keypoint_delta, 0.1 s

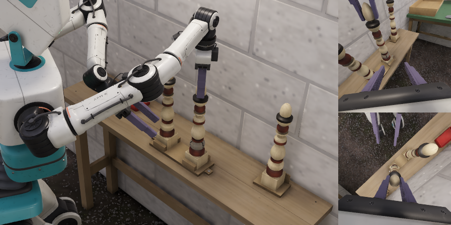R 124 931 1402, 0 100 0, 10 0 100, 35. L -31 1045 1356, 71 70 -6, -8 0 -100, 72. Base. Camera 1256, 1 59 81, 100 -2 0

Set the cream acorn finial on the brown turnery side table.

R501496500522500514478500486 L500500500
